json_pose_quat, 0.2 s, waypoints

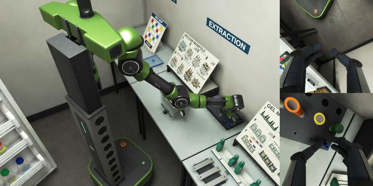R 551 -587 856, 20 -21 -96, 18 -95 24, 22, tips 0 -20 146, 12 19 146, -12 19 147. L 202 481 946, 7 -12 -99, -50 86 -14, 22, tips 0 20 146, 12 -19 146, -12 -18 146. Base. Camera -482 -950 2148, 45 54 -71, 72 -69 -7
{"right": {"position": [0.551, -0.587, 0.856], "rotation": [0.115, 0.984, 0.101, 0.090], "gripper": 0.022, "thumb": [0.000, -0.020, 0.146], "index": [0.012, 0.019, 0.146], "middle": [-0.012, 0.019, 0.147]}, "left": {"position": [0.202, 0.481, 0.946], "rotation": [0.018, -0.260, 0.963, -0.066], "gripper": 0.022, "thumb": [0.000, 0.020, 0.146], "index": [0.012, -0.019, 0.146], "middle": [-0.012, -0.018, 0.146]}, "base": [0.000, 0.000, 0.000]}

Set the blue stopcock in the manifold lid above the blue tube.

{"right": {"position": [0.550, -0.587, 0.857], "gripper": 0.018, "thumb": [0.000, -0.017, 0.147], "index": [0.012, 0.020, 0.147], "middle": [-0.012, 0.017, 0.148]}, "left": {"middle": [-0.012, -0.019, 0.146]}}
